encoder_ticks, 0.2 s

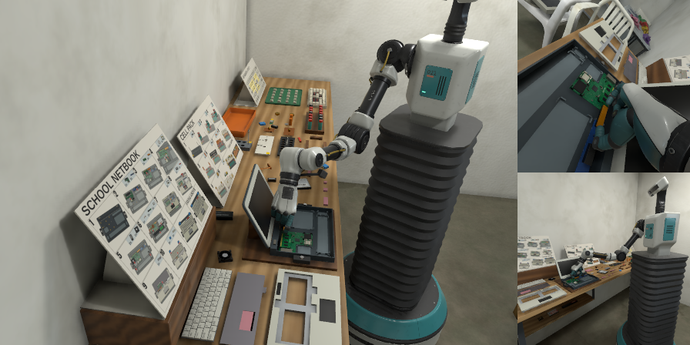R joints 33 3 70 19 -67 -34, 614 -220 25, 5 -7 -100, 87 49 0, 30, tips 16 16 108, 16 78 108, 6 45 63, -10 43 56, -22 42 51. Torso joints 379. Base. Camera 1492 304 810, -70 -51 -50, -61 80 3
2424,2087,2840,2260,1282,1662,30,16,16,108,16,78,108,6,45,63,-10,43,56,-22,42,51,379,0,0,2048

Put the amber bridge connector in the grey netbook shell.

2425,2087,2839,2260,1281,1662,32,16,15,108,16,79,108,6,44,68,-10,42,59,-22,41,53,379,0,0,2048
